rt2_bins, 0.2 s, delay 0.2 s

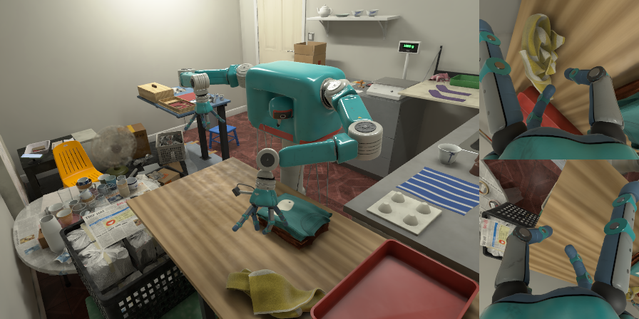R 334 -241 236, 0 -1 -100, 26 97 -1, 30, tips 0 -22 124, 90 0 114, 0 21 123, -96 0 109. L 560 393 139, 37 22 -90, -7 -96 -27, 23, tips 0 19 121, 94 0 111, 0 -17 121, -95 0 110. Base. Camera 1027 943 760, -53 -71 -46, -78 62 -7

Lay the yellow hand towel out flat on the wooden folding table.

0 128 128 128 128 128 128 195 128 128 128 128 128 128 128 128 128 128 128 128 138 125 117 142 137 107 191 128 128 128 128 128 128 128 128 128 128 128 128 128 128 128
